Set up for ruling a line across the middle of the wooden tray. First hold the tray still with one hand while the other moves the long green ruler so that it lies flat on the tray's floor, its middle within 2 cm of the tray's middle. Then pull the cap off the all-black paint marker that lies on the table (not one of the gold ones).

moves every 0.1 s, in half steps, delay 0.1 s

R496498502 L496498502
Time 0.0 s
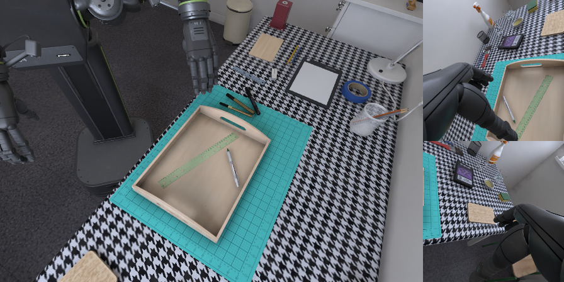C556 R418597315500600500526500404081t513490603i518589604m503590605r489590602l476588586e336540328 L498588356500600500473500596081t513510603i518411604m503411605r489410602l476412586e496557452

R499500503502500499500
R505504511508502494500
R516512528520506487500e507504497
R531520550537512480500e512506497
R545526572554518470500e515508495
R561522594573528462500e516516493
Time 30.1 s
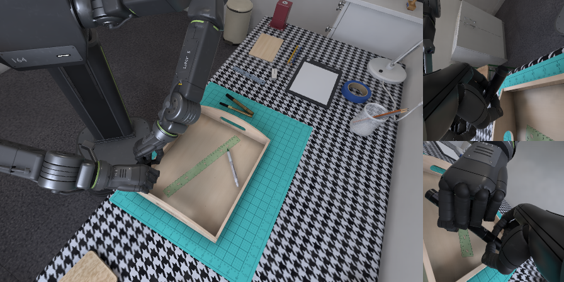C556 R470639310530595510595469509003t515527589i516549591m505537558r492534552l482533547e364600323 L468641322503591459600500509000t515466590i516458591m505462552r491464547l482465543e502558399

Rm500500497r500500498l500500498 Lt499505499i499492499m500501503r500501503l501502503
Lt499513501i498484500m500502507r500501505l501502506
Rm500500498r500500498l500500498 Lt499513500i498483501m500501509r500501504
Rm500500498r500500498 Lt499513500i497487500m500500508
Lt500505500i499496500r500500502
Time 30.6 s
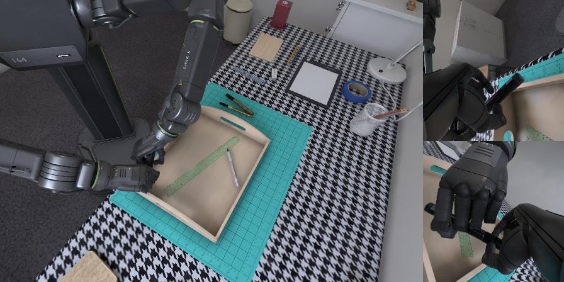C556 R470639310530595510595469509003t515527590i515549591m505537554r492534549l482533544e364600323 L468641322503591459600501509015t514479590i514440592m505464561r492465552l482467549e502558399

Lt500501500l500500501
Rm500501499r500501499l500501499 Li500502500r500500502
L497494503509500500500
L497492503520500502500
L495488504529500502500r500501501
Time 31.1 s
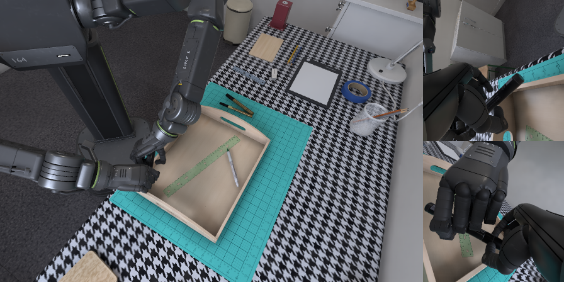C556 R470639310530595509595469509004t515527590i515549591m505538553r492535548l482534543e364600323 L468641322503592461600501509016t514481590i514440591m505463563r492466555l482467550e502557399

Rr499501499l500501500 L495488504531500502500
L494488507531500502500
L496488506529500502500
L496492506522500501500
L497494503
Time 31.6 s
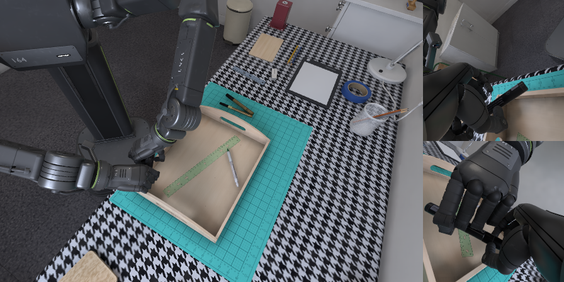C556 R470639310530595510595469509004t515527590i515549591m505538553r491536547l482535543e364600323 L467639324501599484600500509016t514480590i514441591m505463563r492466555l482467550e496552390

hold
hold
hold
L500506500500502500500
L500512500500504500500
L502518499500506500500
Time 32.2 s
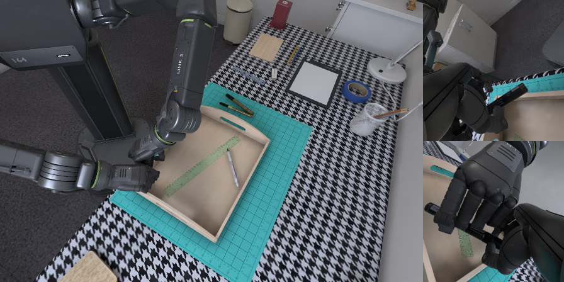C556 R470639310530595509595469509004t515527590i515549591m505538553r491536547l482535543e364600323 L468639324501599486600500508016t514480590i514441591m505463563r492466555l482467550e496552389

L502518499499508498500
L500512500
L498506501
hold
L498498501500500500500
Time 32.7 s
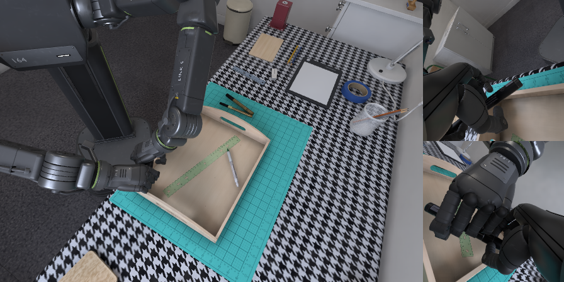C556 R470639310530595510595469509004t515527590i515549591m505538553r491536547l482535543e364600323 L468642324501599486600500504016t514480590i514441591m505463563r492466555l482467550e496554387

L498498501
hold
Lt500498500i500503500
Lt501495500i501505500
hold
Lt500497500i500505500
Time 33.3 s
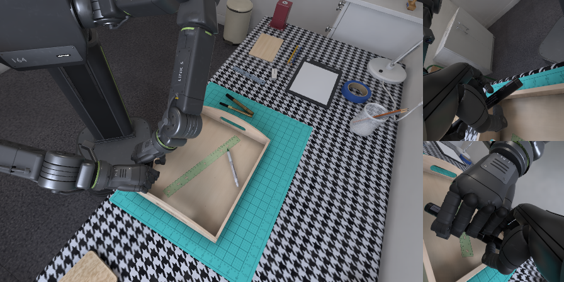C556 R470639310530595510595469509004t515527590i515549591m505538553r491536547l482535543e364600323 L468642324501599486600500505010t515477590i515445591m505463563r492466555l482467550e496554387

Lt500498500i500505500
Li501505500
Lt500498500i501505500
Lt500497500i501505500
Lt500499499i500502499m500500499
